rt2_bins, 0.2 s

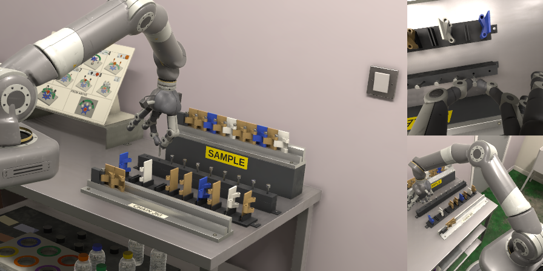R 705 220 118, 0 8 -100, -3 100 8, 7, tips 0 -17 175, 30 119 162, 0 13 177, -30 115 165. Base. Camera -623 -1369 775, 66 69 -29, 74 -67 8

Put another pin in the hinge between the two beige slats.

0 113 123 152 128 128 127 255 128 129 128 128 123 131 128 128 128 128 125 130 128 128 128
